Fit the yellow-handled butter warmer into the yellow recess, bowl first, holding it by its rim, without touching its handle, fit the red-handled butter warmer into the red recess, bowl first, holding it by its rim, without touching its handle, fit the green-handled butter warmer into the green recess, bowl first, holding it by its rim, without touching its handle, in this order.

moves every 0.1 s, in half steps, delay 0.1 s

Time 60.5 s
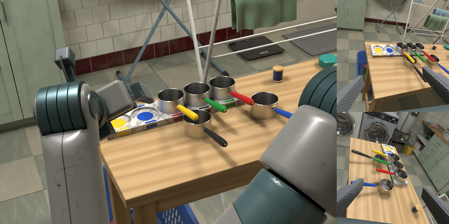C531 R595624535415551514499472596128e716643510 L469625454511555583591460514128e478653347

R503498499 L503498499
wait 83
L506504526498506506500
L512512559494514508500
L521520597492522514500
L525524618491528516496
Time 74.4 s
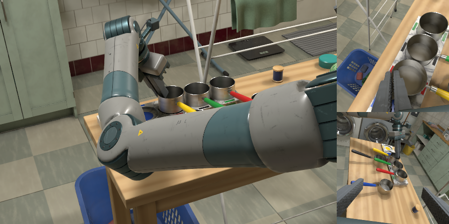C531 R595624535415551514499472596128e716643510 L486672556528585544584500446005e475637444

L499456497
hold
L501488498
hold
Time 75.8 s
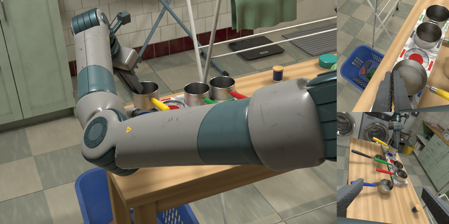C531 R595624535415551514499472596128e716643510 L467666549529585543584500445005e470631440

L398512458
L429524468
L460530481
L482524491
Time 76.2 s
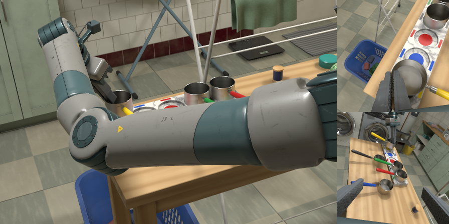C531 R595624535415551514499472596128e716643510 L452668542529585544584500445005e466628436

hold
hold
hold
hold
hold
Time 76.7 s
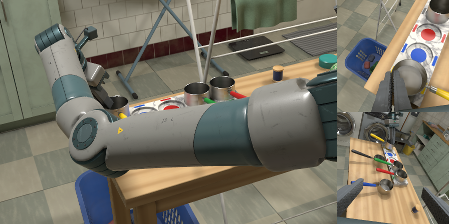C531 R595624535415551514499472596128e716643510 L450671542528585544584500446005e465628436

hold
L505496498
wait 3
L501502498
L501508498
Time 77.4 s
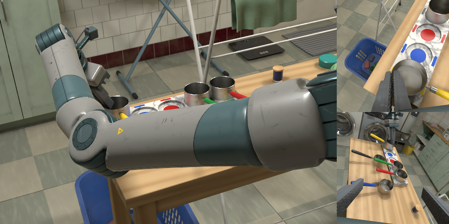C531 R595624535415551514499472596128e716643510 L451671542528585544584500446005e465629435

L501514498
L503516499
L503518499
L503516499
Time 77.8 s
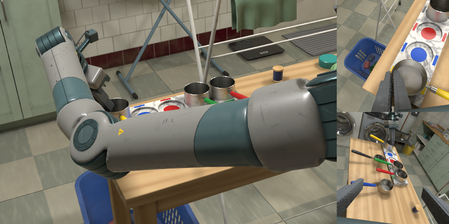C531 R595624535415551514499472596128e716643510 L451673542528585543584500446005e466629435

L501510498
hold
hold
L502502496500500500521
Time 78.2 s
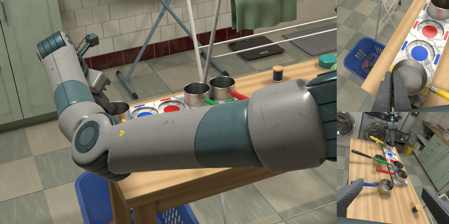C531 R595624535415551514499472596128e716643510 L451675542528585544584500446005e466630435

hold
hold
hold
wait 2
L501466498
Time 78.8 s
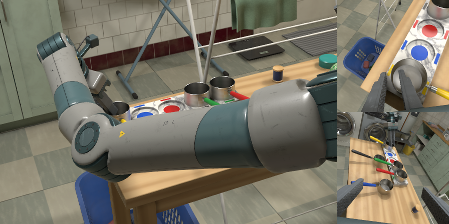C531 R595624535415551514499472596128e716643510 L451676542528585544584500446026e466631435

L504436500
L519404506e497472518
L542398513e501472524
L577420528e512488533
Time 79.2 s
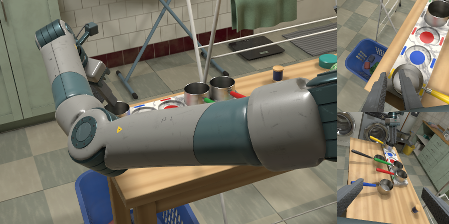C531 R595624535415551514499472596128e716643510 L453664543528585544584500446026e465627436

L605450539
L625478547
L633490550
L635494549
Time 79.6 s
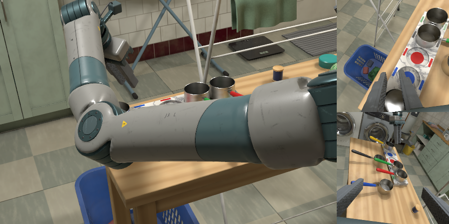C531 R595624535415551514499472596128e716643510 L471658550528586543584500446026e469628442

L637496550
L637498550e553520556
L637498550e557518560
L637498550e561516562
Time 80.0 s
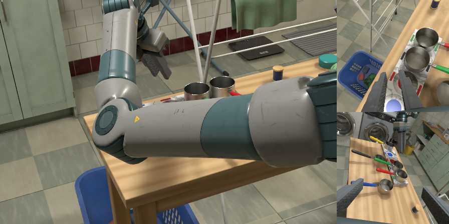C531 R595624535415551514499472596128e716643510 L492658559528586543584500446026e476631450

L635498549e563512563
L625504547
L614514543
L590524533
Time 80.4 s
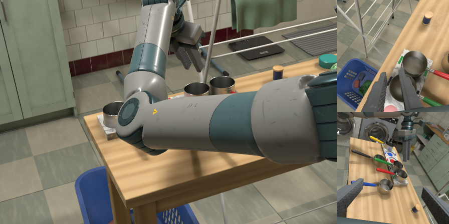C531 R595624535415551514499472596128e716643510 L513659567528586543584500446026e485633459

L564530522
L537524511
hold
hold
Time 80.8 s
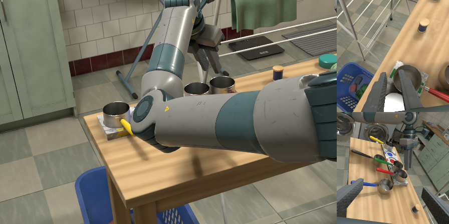C531 R595624535415551514499472596128e716643510 L521663570528586543584500446026e490635462

L502502496
hold
hold
hold
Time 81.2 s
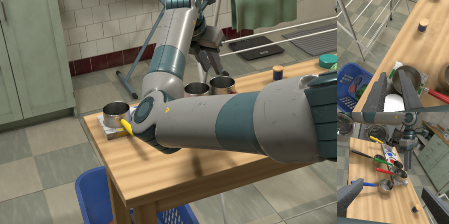C531 R595624535415551514499472596128e716643510 L521664570528585544584500446026e490635461

hold
L497498497
hold
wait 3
L498522499
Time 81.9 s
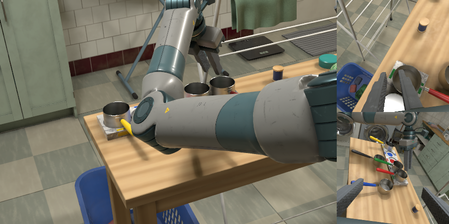C531 R595624535415551514499472596128e716643510 L521664570528585544584500446026e490635461

L498546499
L499560497
L501556498
L501540498
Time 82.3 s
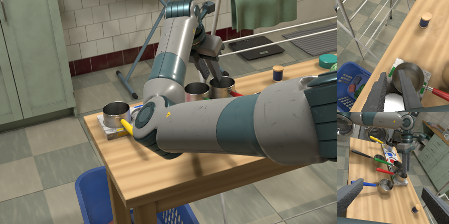C531 R595624535415551514499472596128e716643510 L521671570528586543584500446026e490638460

L501524498
hold
L499502497
hold
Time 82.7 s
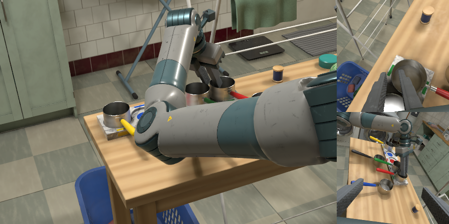C531 R595624535415551514499472596128e716643510 L521675570528585544584500446026e491640459

L499498497500500500474
hold
hold
hold
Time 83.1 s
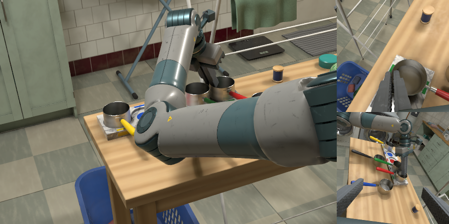C531 R595624535415551514499472596128e716643510 L521675570528586543584500446005e491640459

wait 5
L501496498
hold
hold
L502476496
L502454496
L499428497e499472517
L499416497
